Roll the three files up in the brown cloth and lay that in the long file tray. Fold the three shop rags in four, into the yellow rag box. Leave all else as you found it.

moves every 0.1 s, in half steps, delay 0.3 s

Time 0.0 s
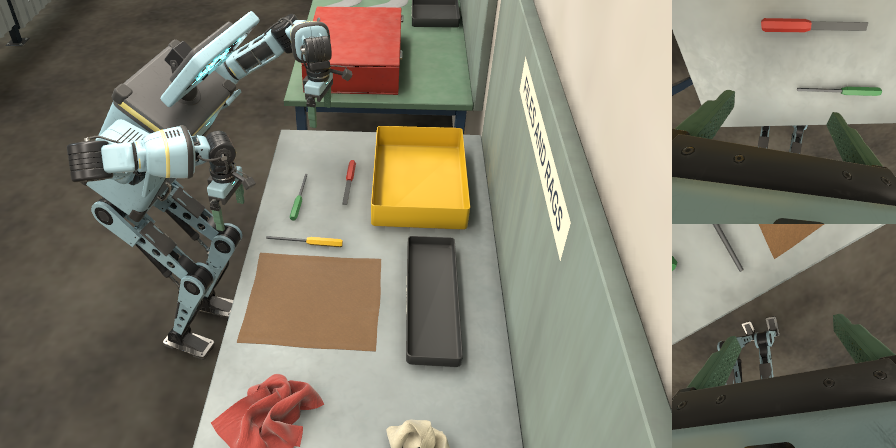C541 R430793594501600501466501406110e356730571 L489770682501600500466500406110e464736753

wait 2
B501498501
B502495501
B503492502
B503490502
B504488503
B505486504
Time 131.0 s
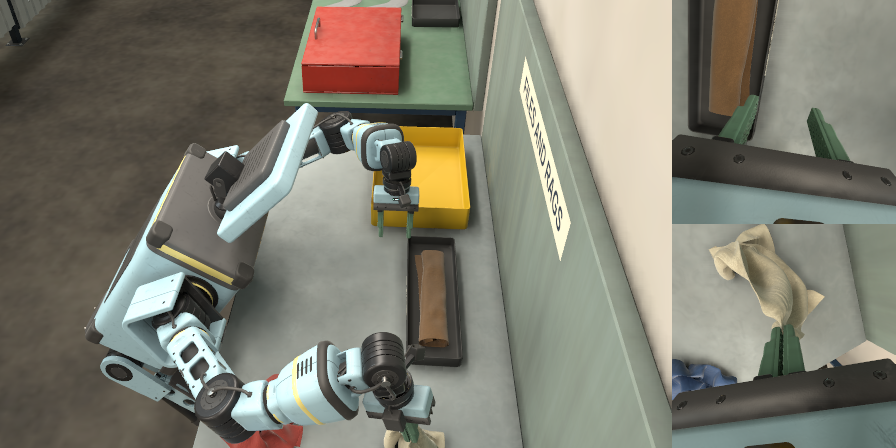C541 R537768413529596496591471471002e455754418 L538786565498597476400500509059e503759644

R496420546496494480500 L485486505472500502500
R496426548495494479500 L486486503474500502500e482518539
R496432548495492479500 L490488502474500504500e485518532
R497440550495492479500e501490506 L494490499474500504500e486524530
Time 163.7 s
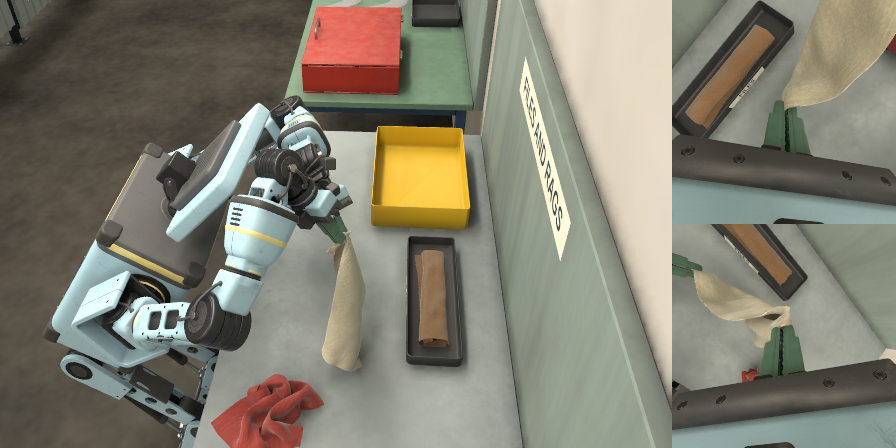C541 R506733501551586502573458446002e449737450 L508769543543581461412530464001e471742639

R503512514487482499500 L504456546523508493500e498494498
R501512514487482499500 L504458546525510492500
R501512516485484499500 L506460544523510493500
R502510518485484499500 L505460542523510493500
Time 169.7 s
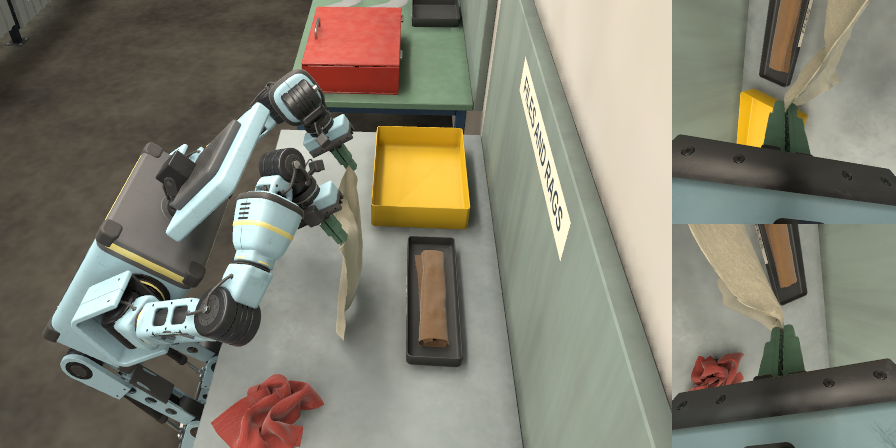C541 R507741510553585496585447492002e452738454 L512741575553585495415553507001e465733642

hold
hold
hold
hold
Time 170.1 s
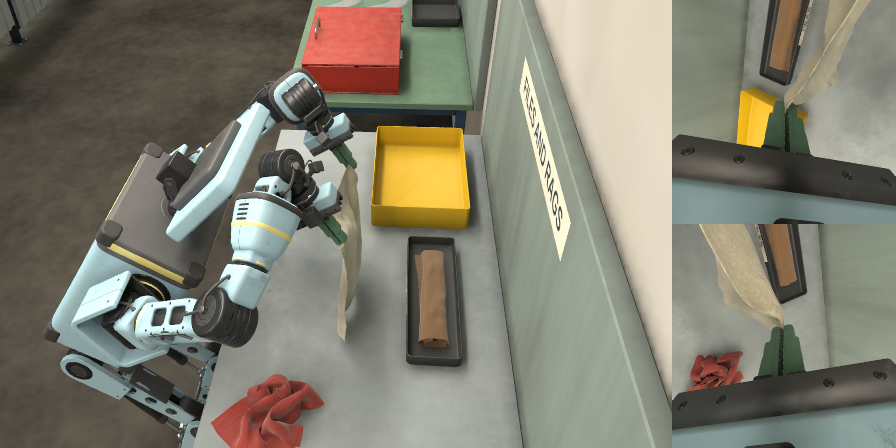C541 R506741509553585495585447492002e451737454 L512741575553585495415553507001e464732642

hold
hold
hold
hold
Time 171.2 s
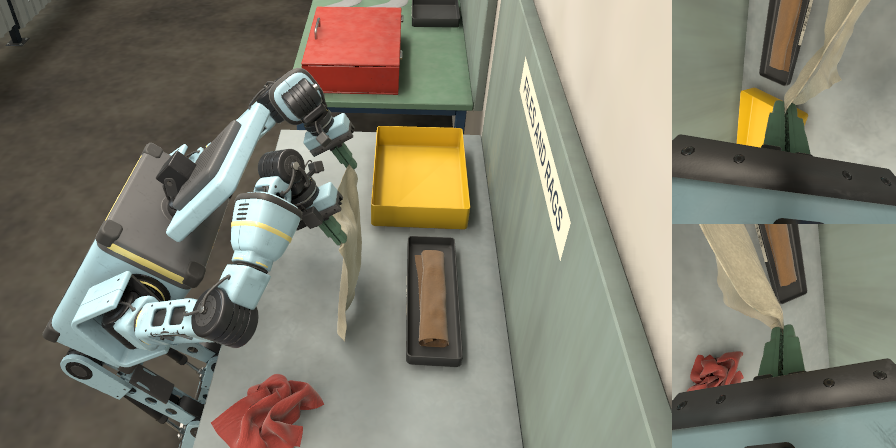C541 R506741509552585496585448492002e451738453 L512741575552585495415552507001e464733644

R451504501522494516500 L452502506480504519500e491512533
R455504502522494516500 L458502505479504517500e490512531
R460502503521496514500 L460502505481504516500
R466504503521496514500 L464504504482504518500
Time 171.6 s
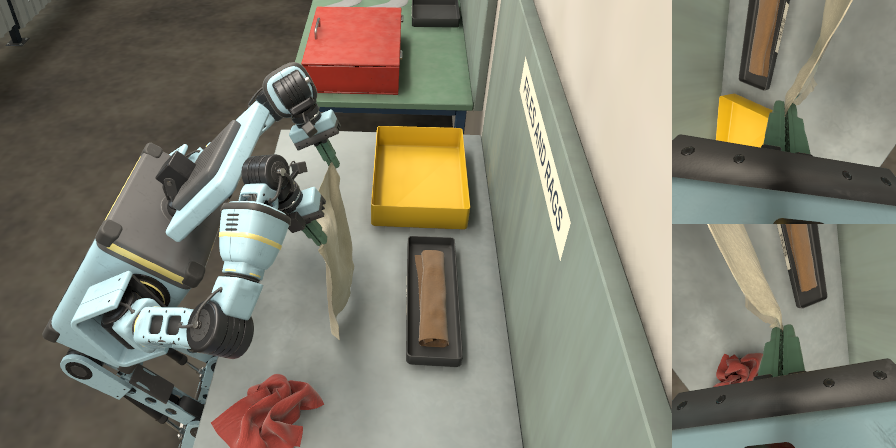C541 R493741509544589512590457487002e449741446 L499741577541589481409542503001e462736652

R472504502521496514500 L470504503482506518500
R476504501521494514500 L475502499481506516500
R480504502522494516500 L479502498479504517500
R482504504522496516500e494520481 L484502500480504519500
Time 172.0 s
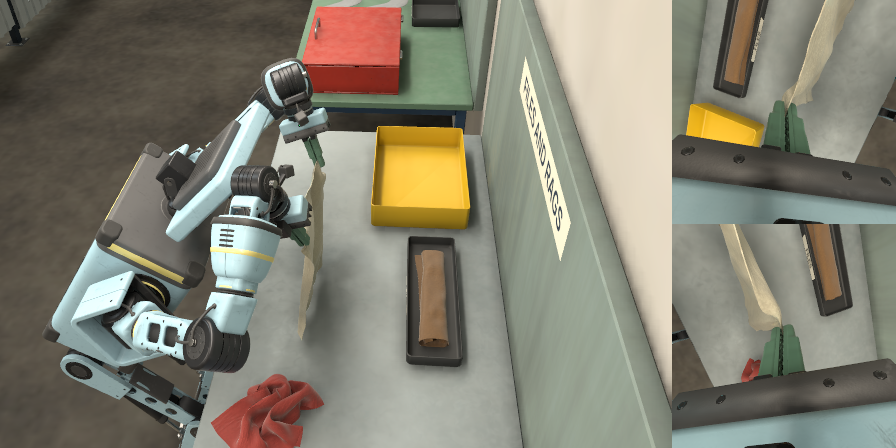C541 R485742510534590528594470484002e448746441 L491742578528590466405530501001e461740657

R487504505521496514500 L487504499482504518500
R493504504519496512500 L491504498483504516500
R500508502512498508500 L500508498490502508500
R506512501505498503500 L508514498497502503500
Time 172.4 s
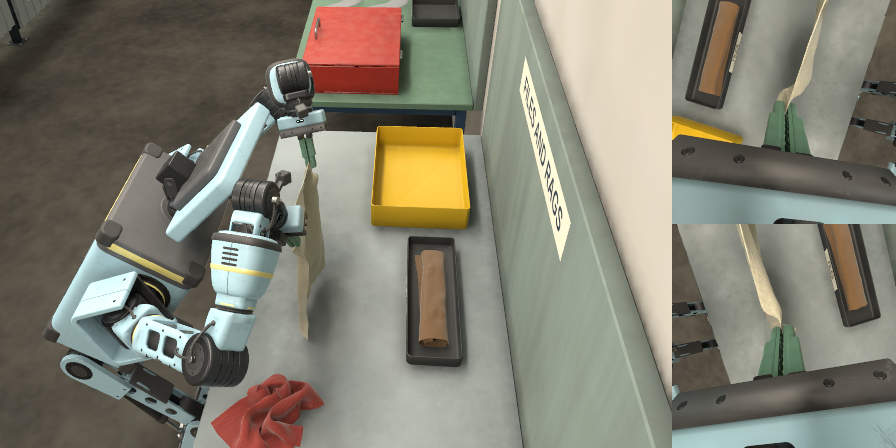C541 R480743511523587544597483484002e447751436 L487743578515587452401517501001e461746662

R512518499 L512520499
R518524498500500500500 L518524500500500500500e499508506
R522528499 L522526499
R526528498 L524528499
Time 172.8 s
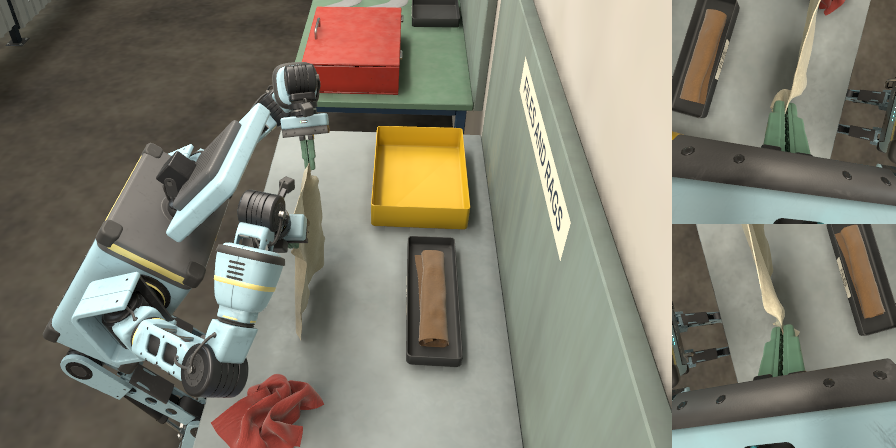C541 R481745511518584551598488484002e447754435 L487745578509584446401512502001e462749663

R530530495491502498500 L530532497507498496500
R534534495482504494500 L534534499517496492500
R540536495480504492500 L538538498520496489500
R542538497480504492500 L542538497518496490500
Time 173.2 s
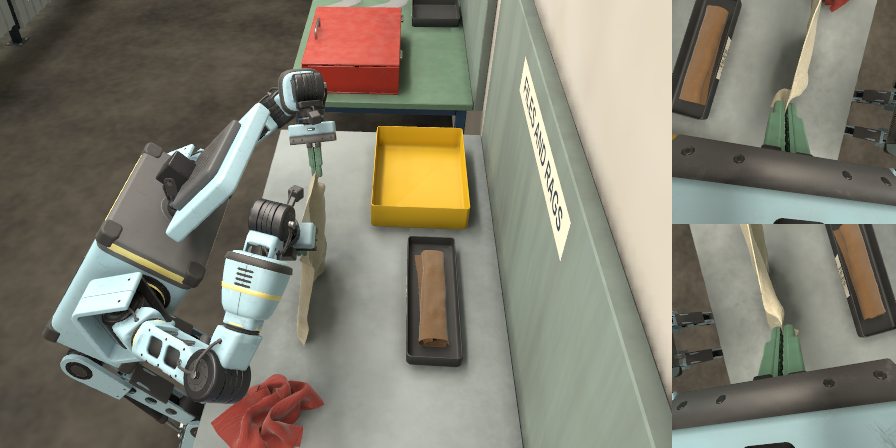C541 R486751511518584550598488484002e448758435 L492751578510584447401512501001e463752663

R544540496480504494500 L546540496518496490500
R546540496480504494500 L547540498518496490500
R544540496483504496500e511502514 L543542499517498492500
R540538497485502497500e511500512 L541540499515498495500e512498479
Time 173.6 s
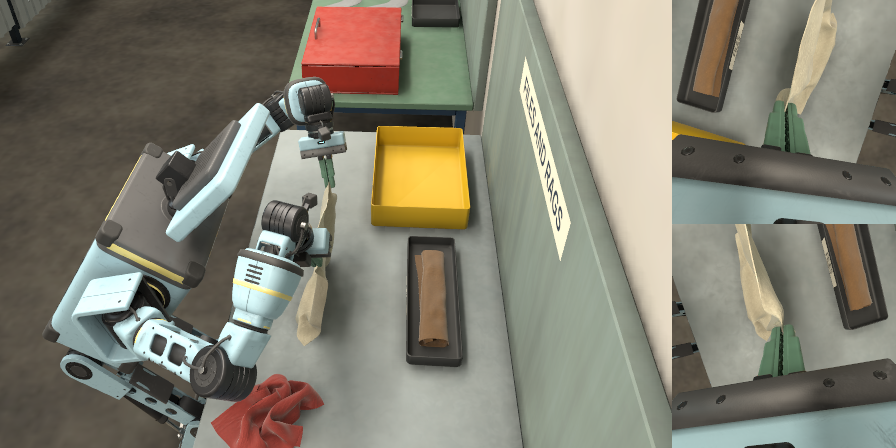C541 R495759510524590536597481484002e451758438 L501759577517590460402519501001e466752659

R540538497485500497500 L540540497516498497500
R542540495485500497500 L540538497514500497500
R542540495485500497500 L540542497513500495500
R540538497485500497500 L543540499515498495500
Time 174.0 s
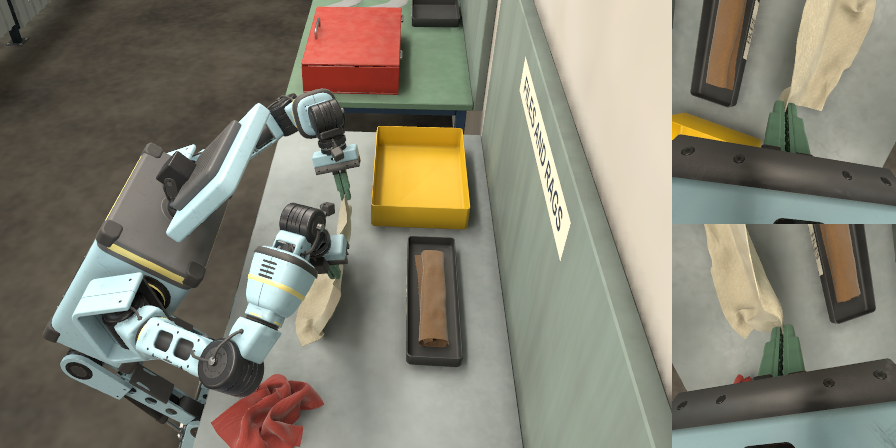C541 R504768509527593524596476485002e454759442 L511768576523593472403524502001e469752654

R538538498485502497500 L540538497515500495500
R538540496485502497500 L538540498513500495500
R538540496485500499500 L538538498513500495500
R538538498485500499500 L538538498515500495500e512502473
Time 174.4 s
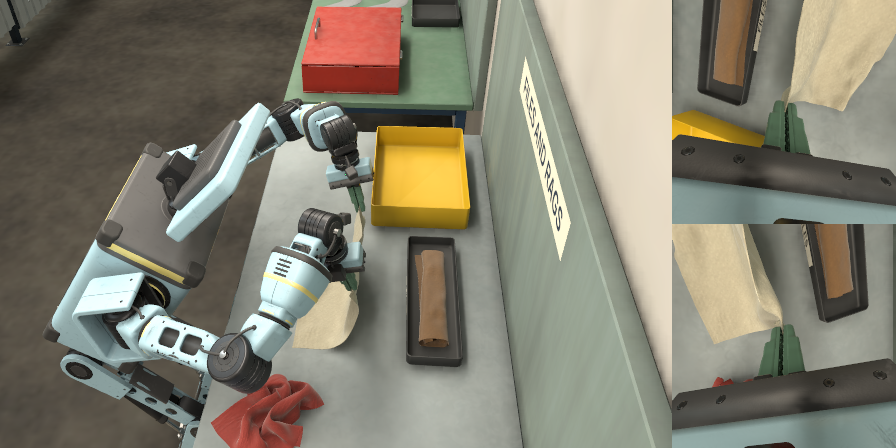C541 R514777508529595513595473488002e458761446 L520777576526595482404527504001e473754648

R538536498485500497500 L538540496515500495500e512500471
R534534499487500497500 L534536497513500495500
R520522500 L520522500
R506508499498500498500 L506506501502500500500
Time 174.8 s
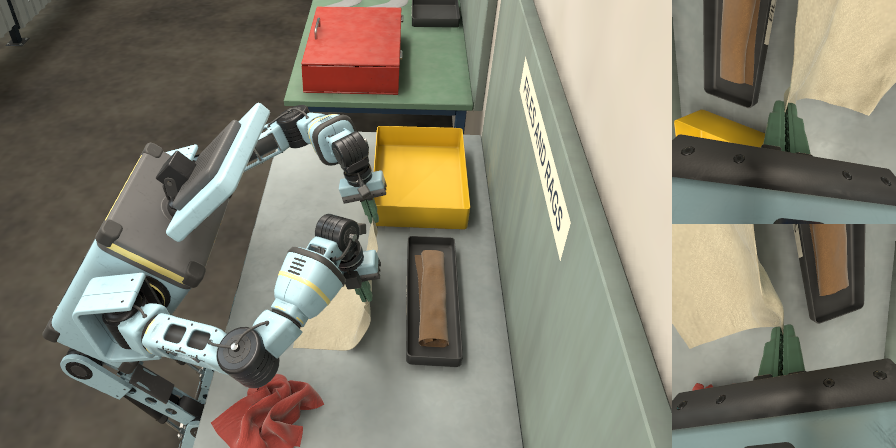C541 R522786507529596502595471490002e461763451 L528786575529595493405530507001e476755643

hold
hold
hold
hold
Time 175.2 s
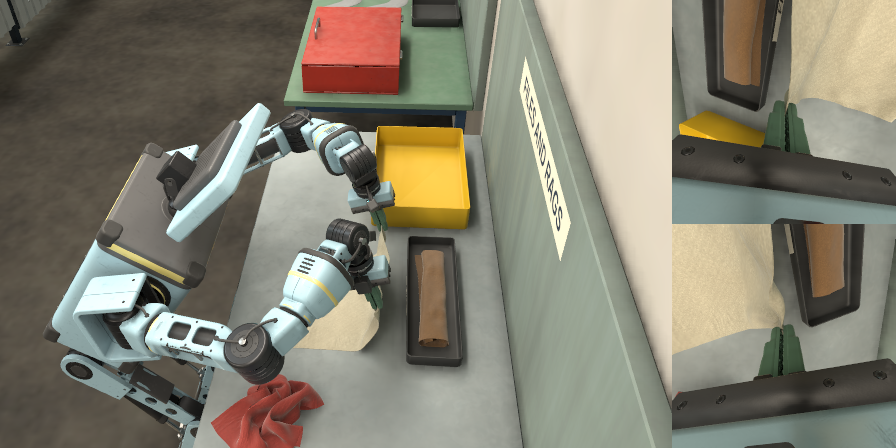C541 R526790507531595497595469492002e462763453 L532790575530595497405531508001e477756641

hold
hold
R487496499500500498500 L487498499500500498500
R475494497499500494500 L475494499499500494500
R469494497499500494500 L467492501501500494500
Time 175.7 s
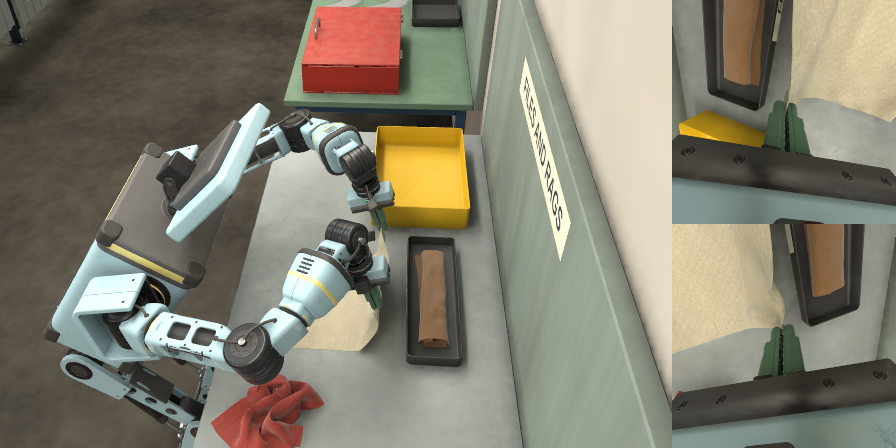C541 R526790507531595497595469491002e462763453 L532790574530595497405531508001e477756641

R467496497501500494500e484492475 L466496503501500494500
R467498497501500494500e484494475 L468500503499500494500
R465500498499498494500 L466500501499500494500
R463504500499498494500 L464502502501500494500
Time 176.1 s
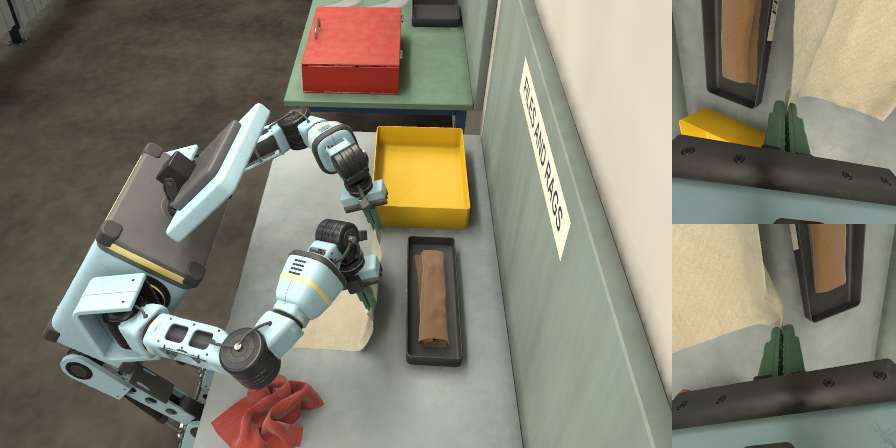C541 R520788506534594497594466492002e459763448 L526788575534594497406534508001e475755645

R461508498500500492500 L460508503500500492500
R459512499500500492500 L458512505500500492500
R457518499500500492500 L458518505498500492500
R459522499498500492500 L460522505498500492500
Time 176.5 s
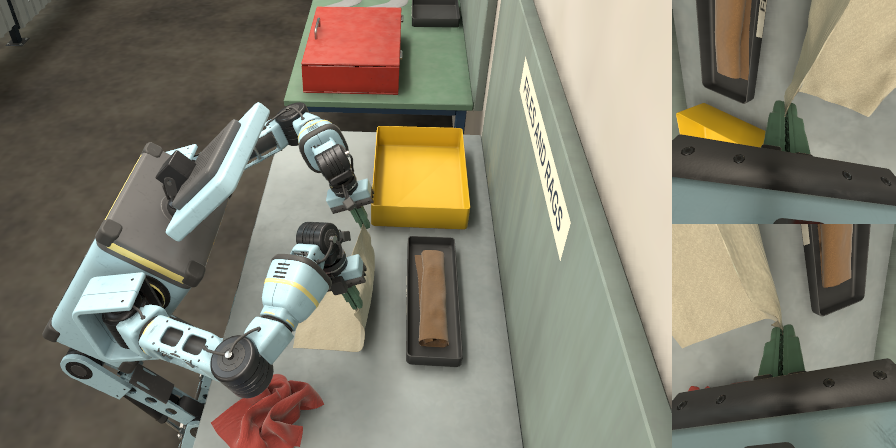C541 R512789506539592497592461492002e456764443 L519789575539592497408539508001e473755650

R459522501498500492500 L460524503500500492500
R461526500500500492500 L460526503500500492500e491502516
R461530500500500492500 L462530502500500492500e491500516
R464532502500500492500 L464532504500500492500e495510515
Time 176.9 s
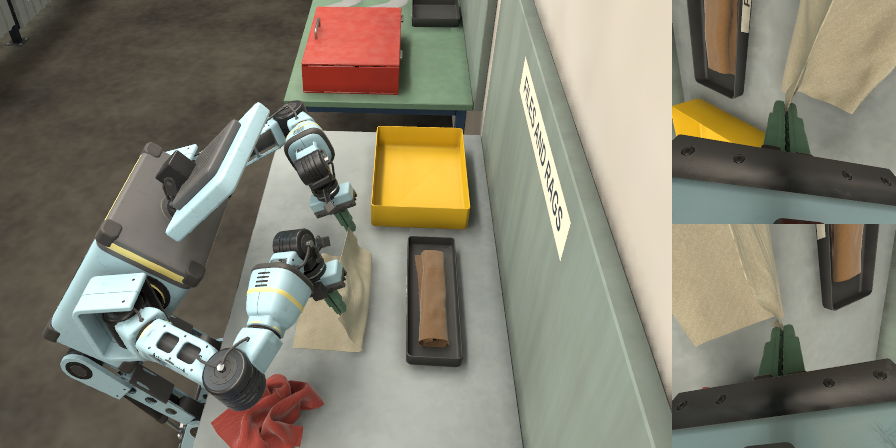C541 R503793506545589496589454492002e453766438 L509793576545589496411546507001e471757654

R468532503498500492500e492508490 L466532503498500492500e498516511
R480524502499500494500 L480522502e499508504
L494508501500500498500
hold
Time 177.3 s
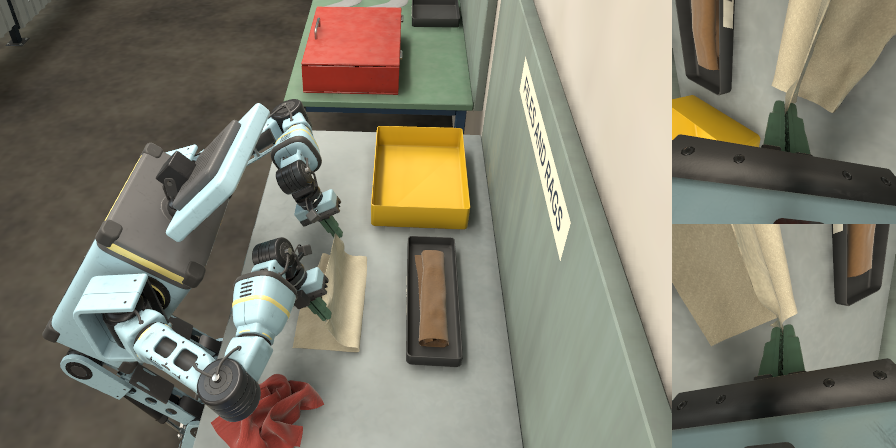C541 R495800506551586496585449492002e451769435 L501800577551586495415552507001e470759657

hold
hold
hold
R508478498505500505500 L508478498497502505500
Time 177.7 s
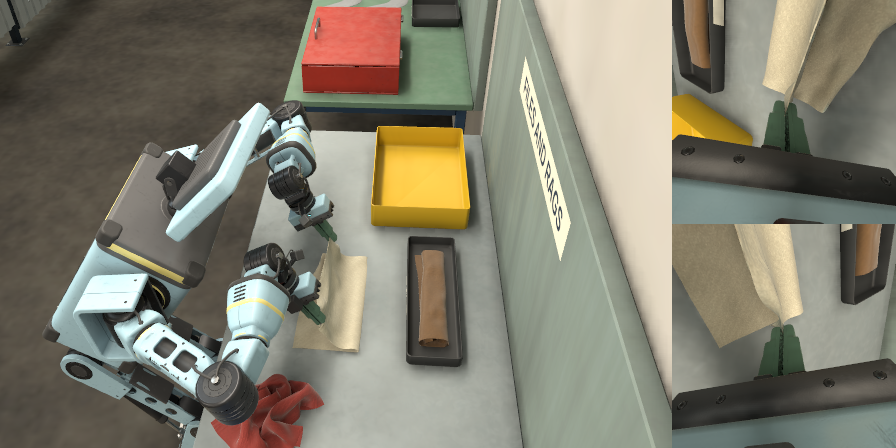C541 R493802506553585495584447492002e451769434 L499802577553585495415553507001e470759658

R514458499510498510500 L516458499492502510500
R514450499512498510500 L514450499488500513500
R510452500512500510500 L510450498488500513500
R506450501512500510500 L506450499490502510500
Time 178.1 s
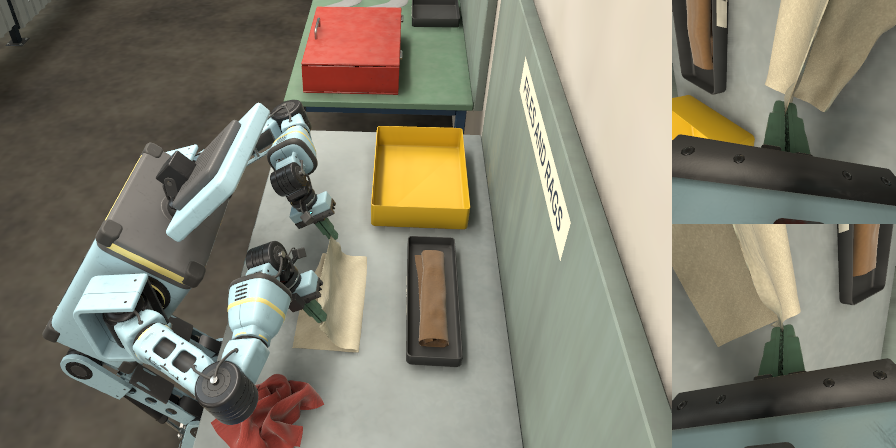C541 R495797506549587499587451491002e450768434 L501797577549587492413550506001e469758658

R504450501512498510500 L504450499490502510500
R500450500510498510500 L502450500490500512500
R498450500510500510500 L500450500488500513500e492484502
R496448501514498509500e494480501 L496448499486502511500e491484504
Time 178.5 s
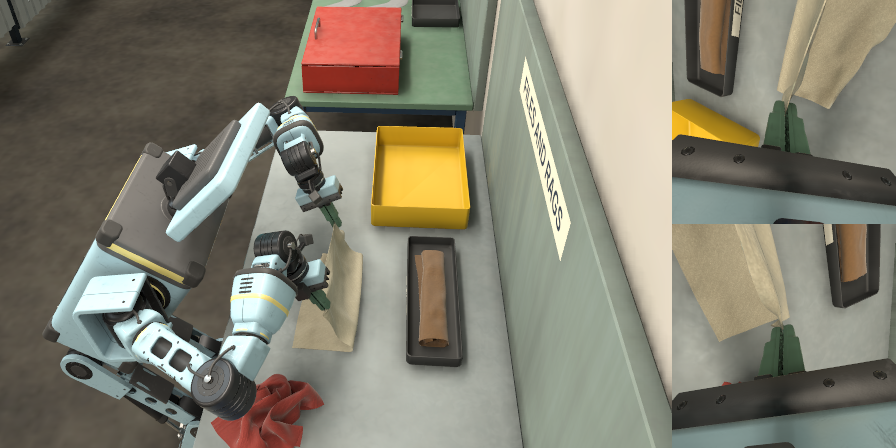C541 R496786506543590508590458487002e450765434 L502786577541590485409542503001e467756659

R490446502517496511500e491480498 L490444500486502511500e491486506
R482444502517498511500 L484444501486504511500
R478444503516498509500 L478444501484504512500
R476446503516496509500 L474444502485502514500
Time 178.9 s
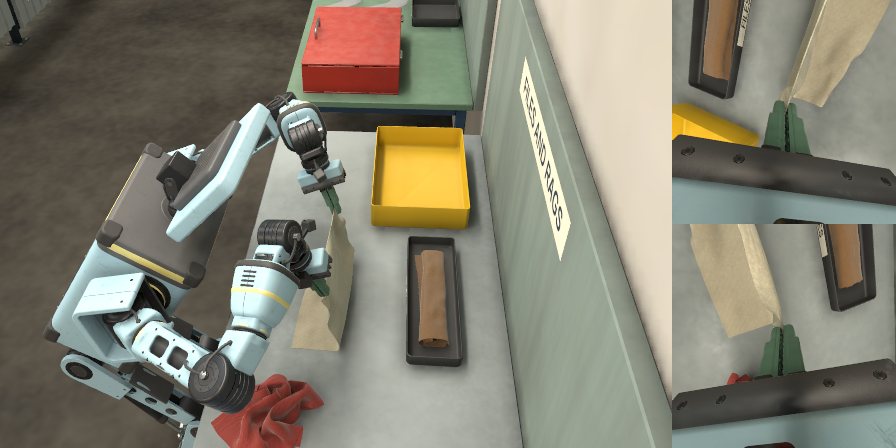C541 R495774507536592518593467485002e449761434 L501774577532592476406533501001e466752660

R474446502517496511500 L474444502487502513500
R472450502517498511500 L473450500486504511500
R474452504516498509500 L475454499484504512500
R478456503514496507500 L478456501486504511500e491492506
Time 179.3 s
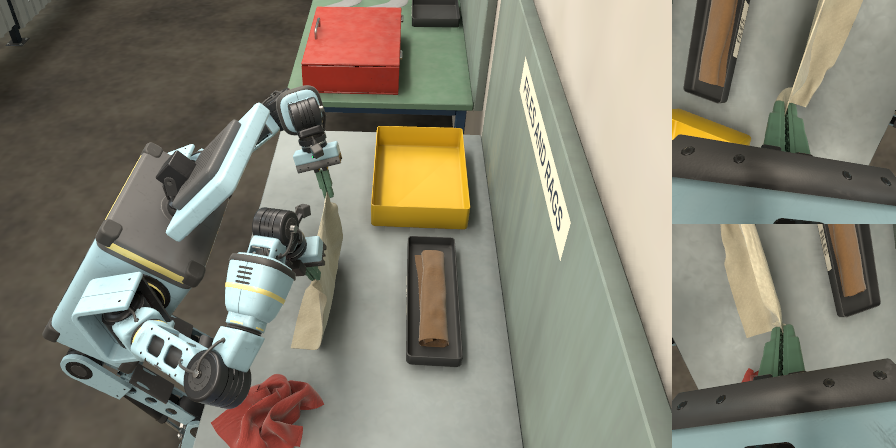C541 R490762507528591531596476483002e447758434 L496762577523591465403524500001e464750661

R480462502512496508500 L480460502490502508500e491488504
R480464502511498506500 L480464500489502506500e493492504
R480466502511498506500 L480466500489504506500e495494503
R480468502511496506500 L482466502489504506500
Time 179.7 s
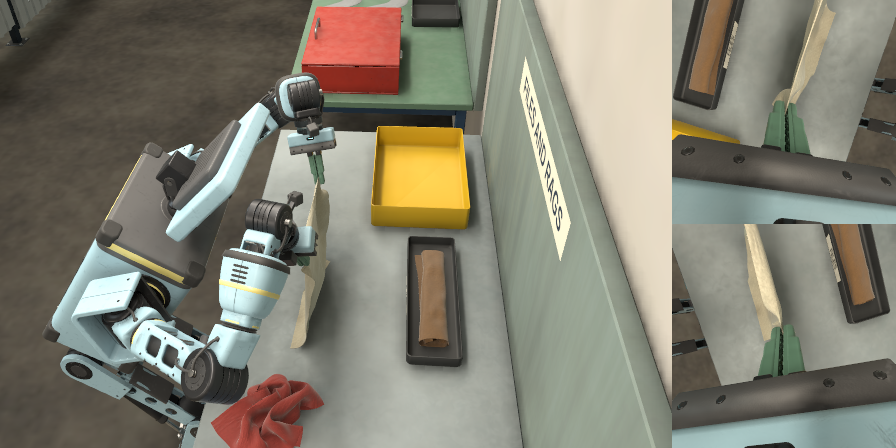C541 R485752508522588542597483484002e447755434 L491752577515588455401517501001e462748662

R482470502511496506500 L482468502489502506500
R484474501511496506500 L482474500490502508500
R484476503511496504500 L484476500490504508500
R490486502507498503500e493494495 L490486500
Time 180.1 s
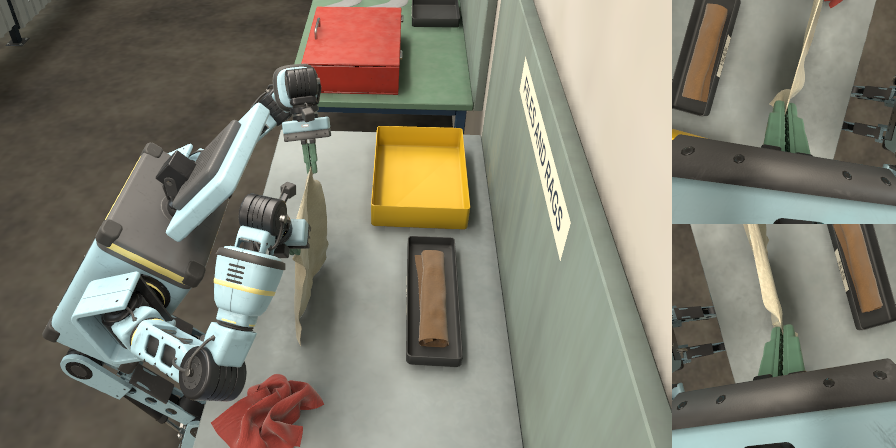C541 R480745508518585550598489485002e446754434 L486745578509585448401512502001e461747663

hold
hold
hold
hold
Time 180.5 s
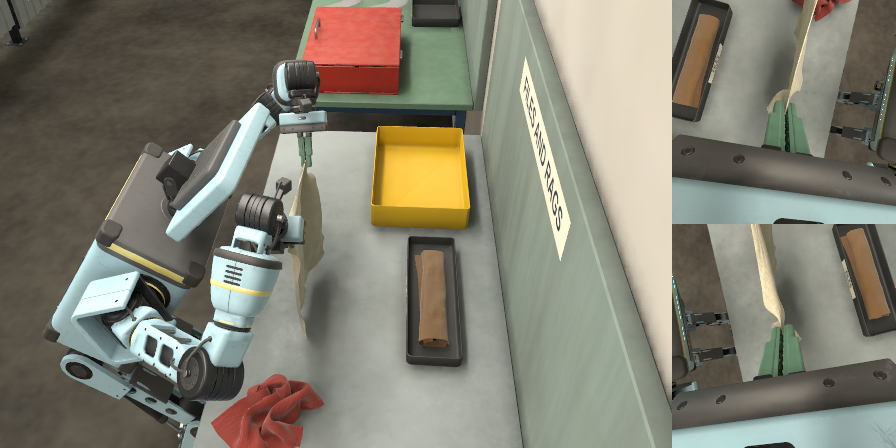C541 R478741509515582554599491486002e445753433 L484741578505583444400508503001e461747663

hold
hold
hold
hold
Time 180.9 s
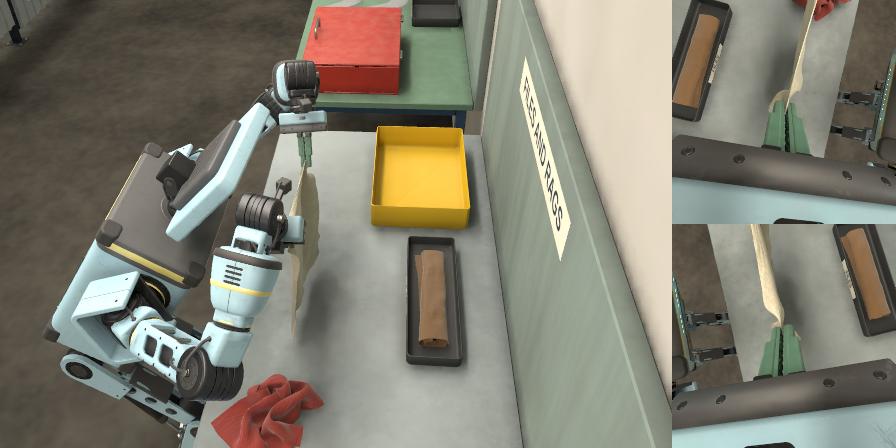C541 R478741509515582554599491486002e445753433 L484742578505583444400508503001e461747663

hold
hold
hold
hold
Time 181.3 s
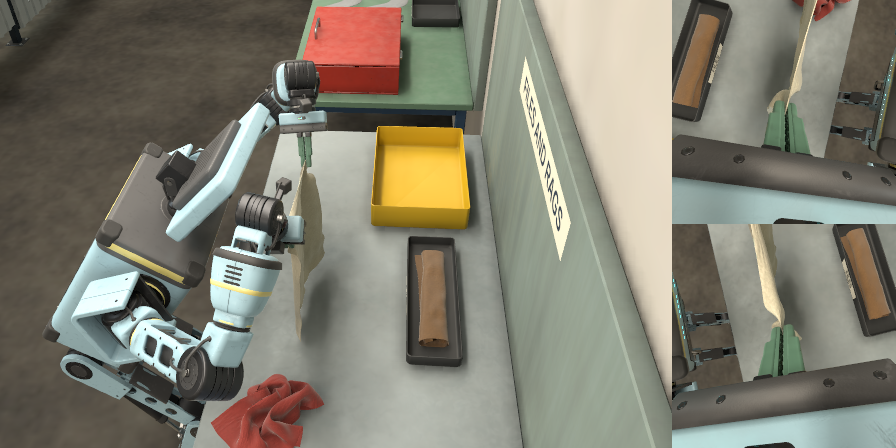C541 R478742509515582554599491486002e445753433 L484742578505583444400508503001e461747663

hold
hold
hold
hold
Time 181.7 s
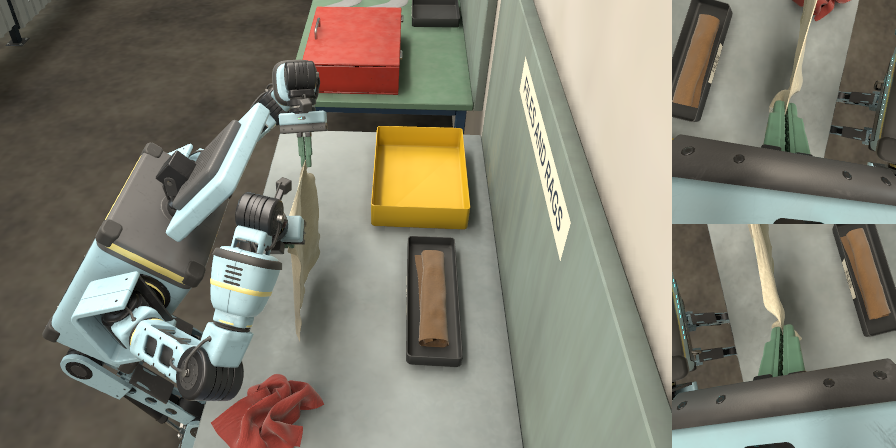C541 R478742509515582554599491486002e445753433 L484742578505583444400508503001e461747663

hold
hold
hold
hold
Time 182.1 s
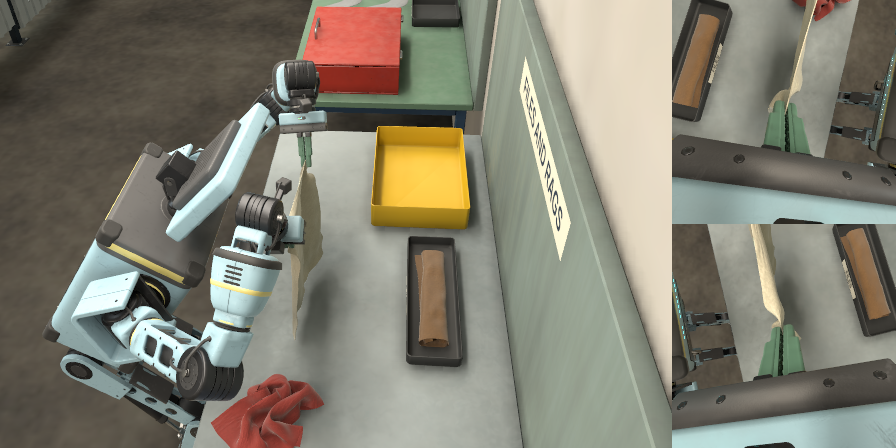C541 R478742509515582554599491486002e445753433 L484742578505583444400508503001e461747663

hold
hold
hold
hold
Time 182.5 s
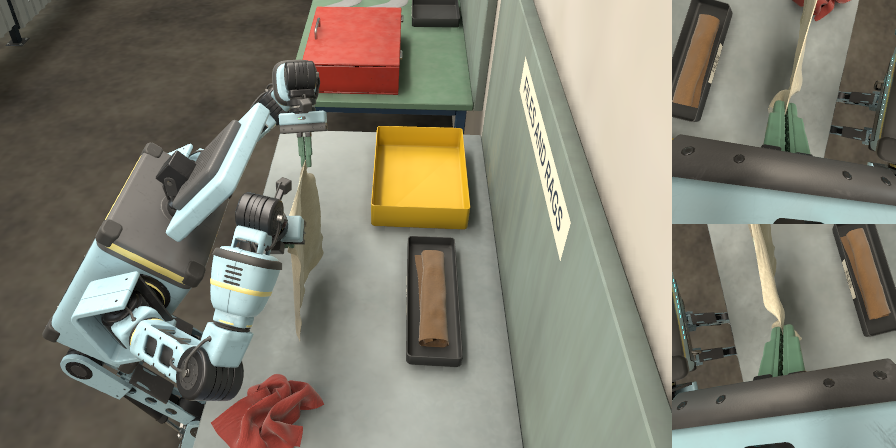C541 R478742509515582554599491486002e445753433 L484742578505583444400508503001e461747663

hold
hold
hold
hold
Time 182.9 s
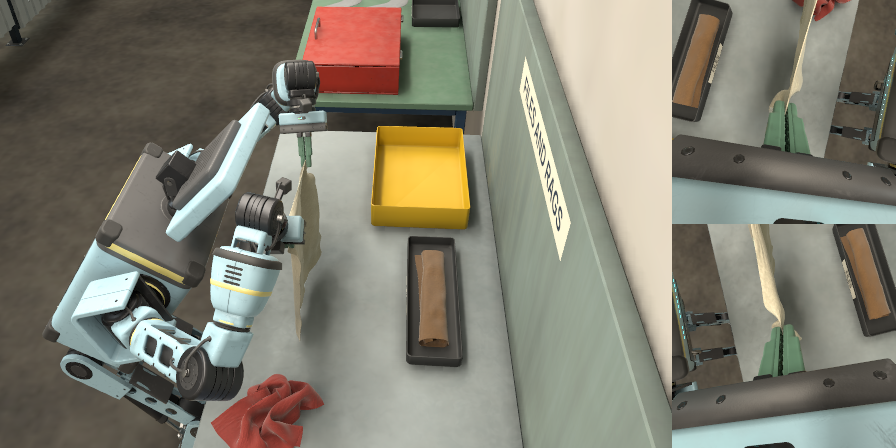C541 R478742509515582554599491486002e445753433 L484742578505583444400508503001e461747663

hold
hold
hold
R506508499498502500500 L508510500502500500500
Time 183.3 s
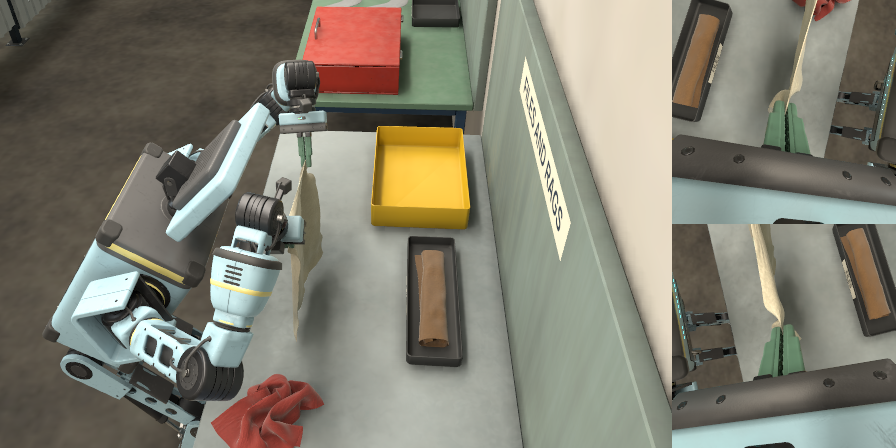C541 R478742509515582554599491486002e445753433 L484742578505583444400508503001e461747663

R514518497494502499500 L516518500506500499500
R522522497494500499500 L522522499505498497500
R524520499493500497500 L522520499507498496500
R526516498489502496500 L524518499509498496500
R528514496487504495500 L528514498511496494500
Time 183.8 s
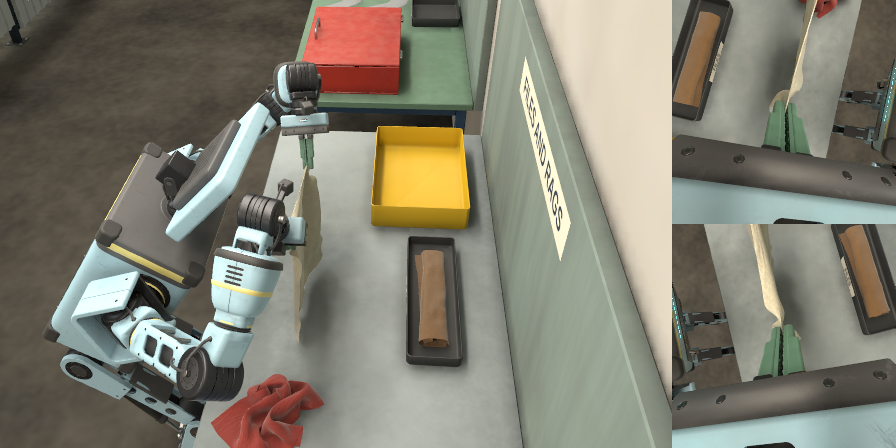C541 R480744509516584552598491485002e446754434 L486744577506584446400509503001e462748662

R532512495487504495500 L533512499513496493500
R536512496487504495500 L536512498515498493500e506486480
R538514496485504495500 L538516498514498491500
R540516495484504493500 L540516497514496491500
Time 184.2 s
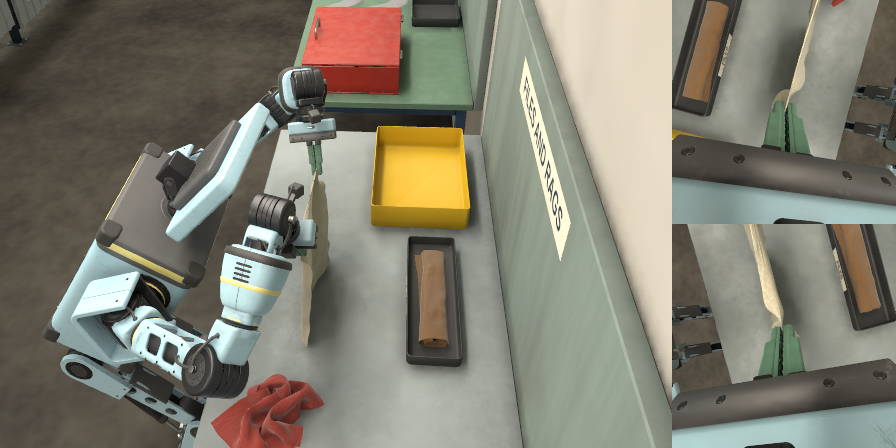C541 R486748508519587545598487485002e448753436 L492748577511587452401513502001e464748659

R544522496482504492500e505484515 L545524498516496490500
R550530495478502493500e501478514 L551532497520496489500
R554538494478502493500e506484517 L555540498522498489500
R556544494478502493500 L557544498520498489500
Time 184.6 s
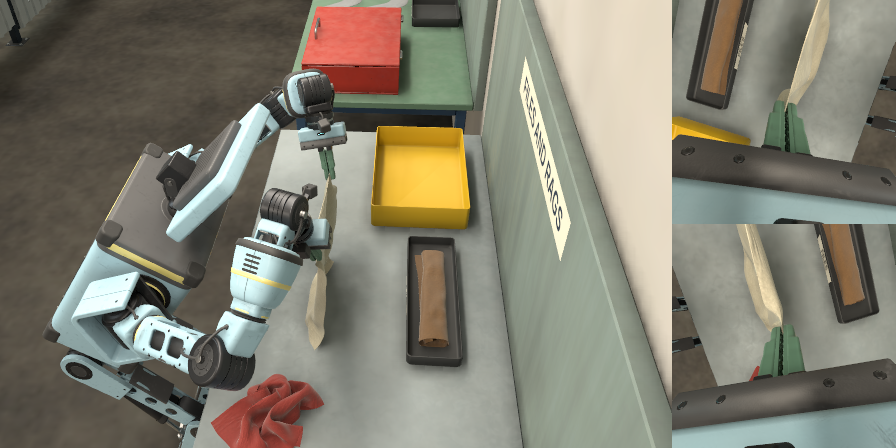C541 R495751507524591534597481484002e450751440 L501751576518591463402519501001e466746654

R560552493478502495500 L561552497521498491500
R562558494481502496500 L563558496519498492500
R562562493483502496500 L561562497517498494500e519514473
R560562493483500496500 L559562497517500494500e517512474
